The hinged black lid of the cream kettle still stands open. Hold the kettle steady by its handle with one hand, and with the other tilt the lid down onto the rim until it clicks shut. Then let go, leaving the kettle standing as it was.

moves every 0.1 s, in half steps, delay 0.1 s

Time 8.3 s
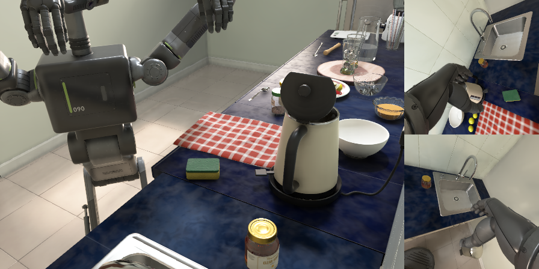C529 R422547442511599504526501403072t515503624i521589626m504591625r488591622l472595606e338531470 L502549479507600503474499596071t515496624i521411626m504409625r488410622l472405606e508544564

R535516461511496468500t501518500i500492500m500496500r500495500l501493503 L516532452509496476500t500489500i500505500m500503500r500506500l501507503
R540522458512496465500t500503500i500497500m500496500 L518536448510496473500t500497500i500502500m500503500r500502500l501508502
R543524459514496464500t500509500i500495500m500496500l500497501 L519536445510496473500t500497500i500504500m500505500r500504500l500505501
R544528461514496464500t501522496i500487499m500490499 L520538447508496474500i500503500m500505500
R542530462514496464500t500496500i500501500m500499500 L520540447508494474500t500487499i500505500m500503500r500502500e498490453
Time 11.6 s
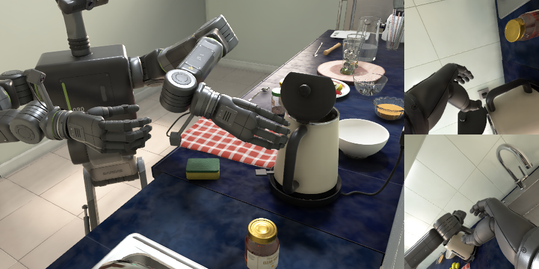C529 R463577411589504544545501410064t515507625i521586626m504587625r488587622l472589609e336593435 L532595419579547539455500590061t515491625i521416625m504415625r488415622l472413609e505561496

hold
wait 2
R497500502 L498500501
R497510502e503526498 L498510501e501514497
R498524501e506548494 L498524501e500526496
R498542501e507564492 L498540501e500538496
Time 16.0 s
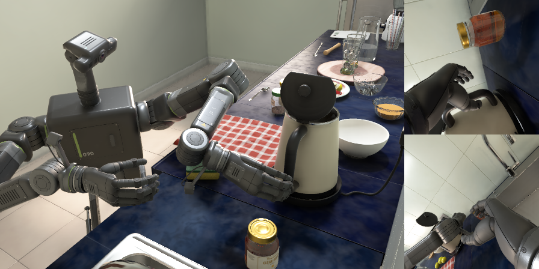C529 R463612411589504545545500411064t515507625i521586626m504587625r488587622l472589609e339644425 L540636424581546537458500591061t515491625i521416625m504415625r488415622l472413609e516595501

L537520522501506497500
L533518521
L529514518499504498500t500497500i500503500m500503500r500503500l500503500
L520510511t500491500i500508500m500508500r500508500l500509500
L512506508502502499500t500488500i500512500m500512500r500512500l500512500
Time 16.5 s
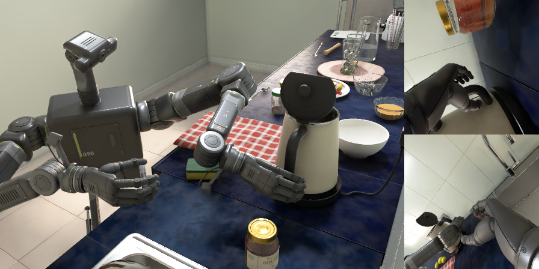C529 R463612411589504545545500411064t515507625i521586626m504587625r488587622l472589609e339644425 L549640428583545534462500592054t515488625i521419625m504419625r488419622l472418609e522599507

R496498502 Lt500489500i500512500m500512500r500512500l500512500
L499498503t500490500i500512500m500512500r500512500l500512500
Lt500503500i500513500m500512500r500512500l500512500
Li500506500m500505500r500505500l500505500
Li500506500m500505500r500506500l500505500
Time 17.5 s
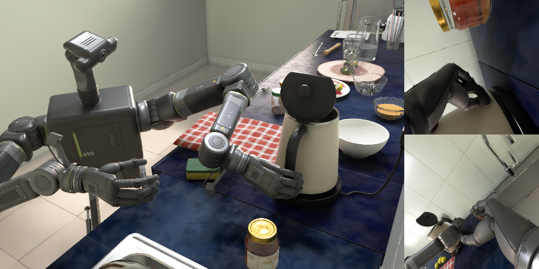C529 R463612411589504545545500411064t515507625i521586626m504587625r488587622l472589609e339644425 L549641428583544534462499593026t515484625i521443627m504443625r488444622l472443609e522600508

Lm500505500
Lt500487498i500507498m500501499r500504500l500504500
Lt501475495i499514496m500503497
Li499513496
Lt504480496i499514495l501503499
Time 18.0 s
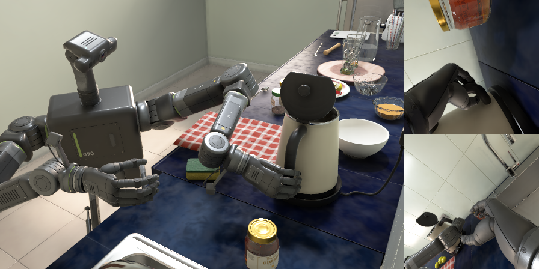C529 R463612411589504545545500411064t515507625i521586626m504587625r488587622l472589609e339644425 L549641428583544534462499593013t512475623i521445626m504449623r487451622l472448610e522600508

Lt505479494i499515494m500502499l501502499
Lt506475492i498517493m500502499
Lt506473490i498518492m500503499l500501500
Lt507471488i498520491m500503499
L496496502497500499500t508470487i500520490
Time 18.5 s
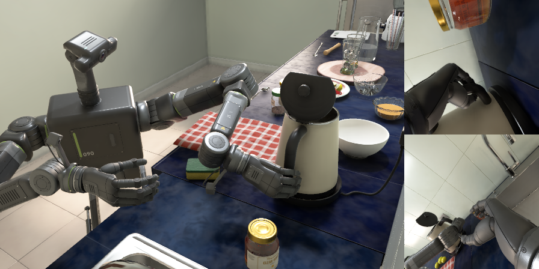C529 R463612411589504545545500411064t515507625i521586626m504587625r488587622l472589609e339644425 L549641429583544534462499593004t510469622i519447625m504452622r487451622l473449609e522600508

Lt508471488i499522491m501506499r500502500l500502499
Li496524490
L497500499i496525489m500506499l501502499
L495500498t507470488i496528487m500506498l501501500
L491500495t507469487i496528486l501500500
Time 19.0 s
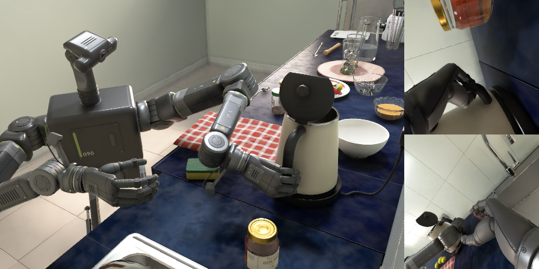C529 R463612411589504545545500411064t515507625i521586626m504587625r488587622l472589609e339644425 L549641428583544534462500593000t511467622i522447626m504457622r487453622l473451608e522600508

L487498488
L482498482t508467486
L475496471
L465494462
L455490464500506500500
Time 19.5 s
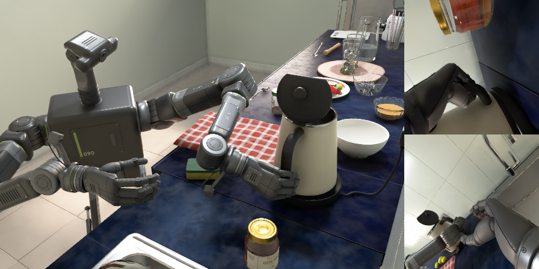C529 R463612412589504545545500411064t515507625i521586626m504587625r488587622l472589609e339644425 L548641426583544535461500592000t510468622i522448626m504458622r487453622l474451608e519598503

L449494476500510500500
L454494499500512500500
L459494521500514500500
L464494534500516500500
L465494536500516500500t509468486l499499500
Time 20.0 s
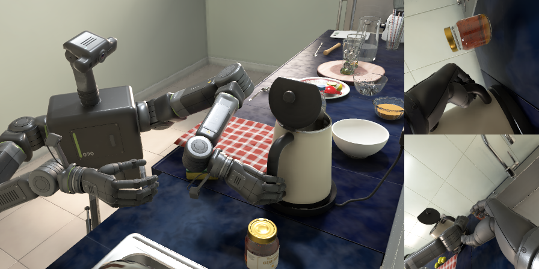C529 R463612411589504545545500411064t515507625i521586626m504587625r488587622l472589609e339644425 L537640424586544525472500596000t511467622i522448626m504458622r487453622l474451608e519597505

L468496537500514500500
L468496537500514500500
L471496540500514500500
L472496542502514499500e519516540
L477496544502512499500
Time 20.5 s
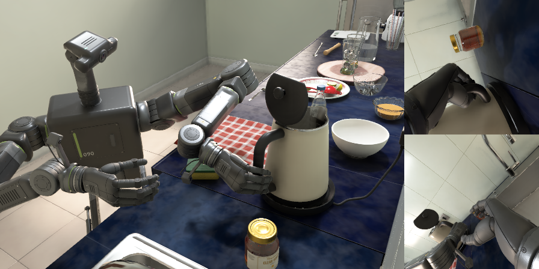C529 R463612411589504545545500411064t515507625i521586626m504587625r488587622l472589609e339644425 L531640432589544513485501599000t511467622i522448626m504458622r487453622l473450608e524599516

L480496545502512499500
L485496547502512499500
L488496548502512499500
L490496543502512499500t510468486
L492496538502510499500
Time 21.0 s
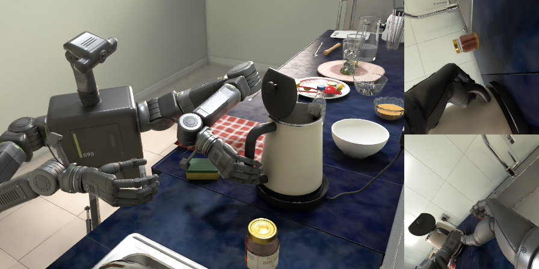C529 R463612411589504545545500411064t515507625i521586626m504587625r488587622l472589609e339644425 L527640442590544501499501600000t511467622i522448626m504458622r487453622l473450608e529606530

L494496528502506499500
L497496519
hold
L498498505
hold
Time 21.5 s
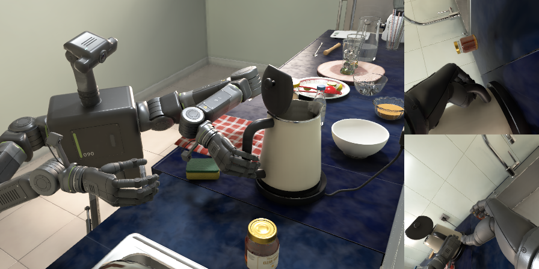C529 R463612411589504545545500411064t515507625i521586626m504587625r488587622l472589609e339644425 L526640446590544496504501600000t512467622i522448626m504458622r487453622l473450608e531610535

hold
hold
hold
L497496503
Lt511469487i497524488
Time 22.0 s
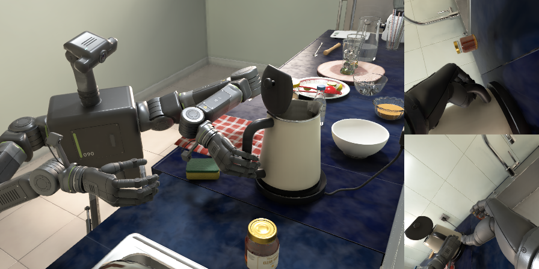C529 R463612411589504545545500411064t515507625i521586626m504587625r488587622l472589609e339644425 L526640446590544496504501600000t511467622i522448626m504458622r487453622l473450608e531610535

Lt505484495i498513495m500502499
Lt499500500i500500501m500499500
Lt500501500i500499500r500499500l500499500
Lt500501500m500498500r500498500l500498500
Lt501501500i500499500m500498500r500497500l500497500
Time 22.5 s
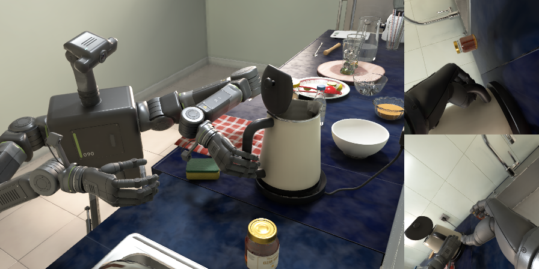C529 R463612411589504545545500411064t515507625i521586626m504587625r488587622l472589609e339644425 L526640447590544497503500600003t511470623i522446626m504457622r488452622l473449608e531610534

L498498501500500500500t501503500i500497500m500496500r500496500l500496500
Lt502509501i500487499m500488501r500490500l499490500
Lt504517501i500483499m499477503r500482500l500485501
L499496503t504520501i499484499m500474502r500479500l500480501
Lt502518501i500483500m500476502r500480500l501481501
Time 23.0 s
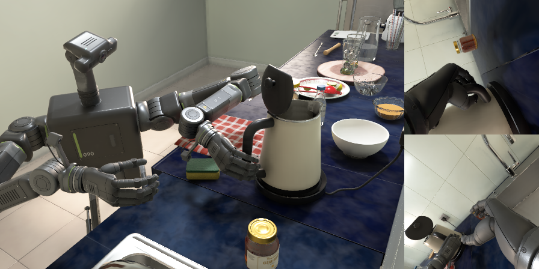C529 R463612411589504545545500411064t515507625i521586626m504587625r488587622l472589609e339644425 L526640447590544497503500600039t514486624i521430625m504434625r487433622l473432609e531610534

Lt500509500i500487500m500484500l500485500
Lt500502500i500492500m500491500r500490500
Lt500498500l500494499
Lt500496500
Lt500496500l500498500
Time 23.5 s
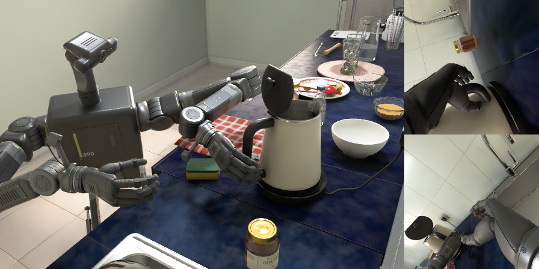C529 R463612411589504545545500411064t515507625i521586626m504587625r488587622l472589609e339644425 L526640447590544497503500600060t515492624i521417625m504417625r487417622l473415609e531610535

hold
hold
Lt500499500
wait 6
L494494502
L490492502
L479482502
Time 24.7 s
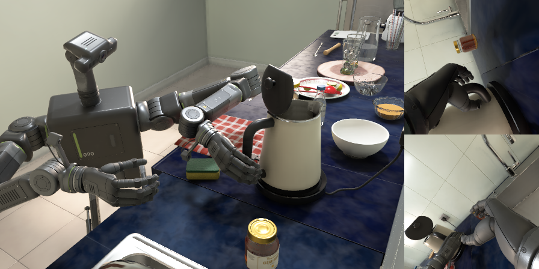C529 R463612411589504545545500411064t515507625i521586626m504587625r488587622l472589609e339644425 L526640447590544497503500600057t515490624i521417625m504417625r487417622l473415609e531610534

L467474503
L456466503
L451460503
L455462501
L468474502
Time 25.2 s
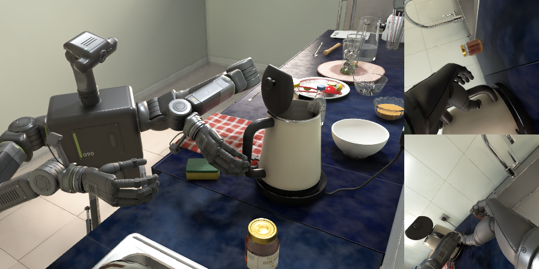C529 R463612411589504545545500411064t515507625i521586626m504587625r488587622l472589609e339644425 L516632447590544497504500600057t515490624i521417625m504417625r487417622l473415609e526600530

L482486503
hold
hold
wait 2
Lt500503501i499496501m500506498r500501499
Lt500510501i497488501m501521488r500517494l501509500
